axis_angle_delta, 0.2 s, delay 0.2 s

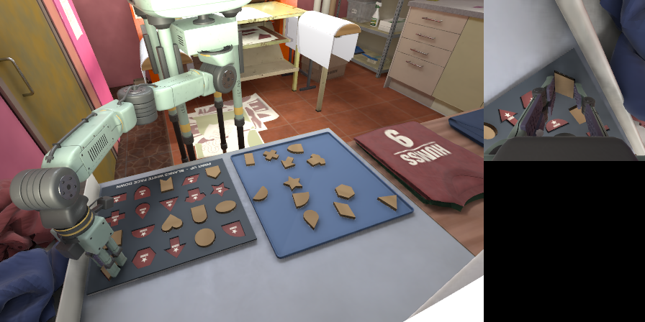R 691 -513 32, 0 1 -100, -69 -72 0, 32. Base. Camera 1099 -360 558, -68 34 -65, 49 87 -5

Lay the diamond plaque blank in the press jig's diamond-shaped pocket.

position: 0.0 0.0 -0.1; gripper: 4.3
base: 0.0 0.0 0.0
